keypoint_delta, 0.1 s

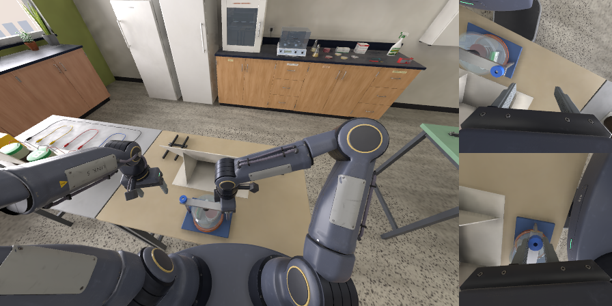R -8 580 244, 0 100 0, 9 0 -100, 29. L -289 533 279, 0 100 0, -99 0 -15, 80. Base. Head 1 48. Camera 744, 0 74 67, 100 0 0

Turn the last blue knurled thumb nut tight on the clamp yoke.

R500503500518499482487499515 L500500500500500500500500500 B500500500
